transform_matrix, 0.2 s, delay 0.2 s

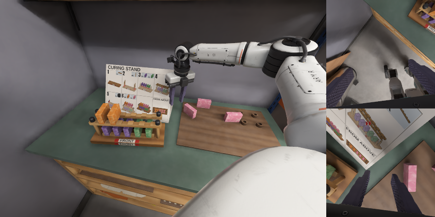R 530 -420 139, 10 -1 -99, -19 -98 -1, 49. L 480 216 404, 0 0 -100, 0 -100 0, 128. Base. Head -36 40. Camera 139 -50 534, 62 -45 -64, -59 -81 0
right matrix: 0.977 -0.185 0.104 0.530 -0.185 -0.983 -0.013 -0.420 0.104 -0.006 -0.995 0.139; gripper: 0.049
left matrix: 1.000 0.000 0.000 0.480 0.000 -1.000 -0.001 0.216 0.000 0.001 -1.000 0.404; gripper: 0.128
base: 0.000 0.000 0.000
head: -0.627 0.697

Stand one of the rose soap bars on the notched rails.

right matrix: 0.990 -0.060 0.131 0.509 -0.060 -0.998 -0.004 -0.499 0.131 -0.003 -0.991 0.102
left matrix: 1.000 0.000 0.000 0.480 0.000 -1.000 0.000 0.216 0.000 0.000 -1.000 0.404
